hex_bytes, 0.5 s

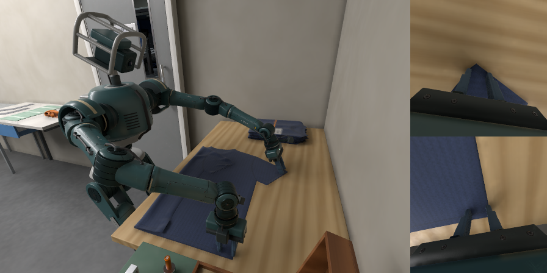R 31 587 458, 0 100 1, 92 1 -39, 33. L 339 585 877, 36 91 -19, -47 0 -88, 34. Base. Camera 1402, -2 40 91, 100 6 0

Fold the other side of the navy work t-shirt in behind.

8047EA803800800800C7A7FB7FE7FF7F580980AC43800800800
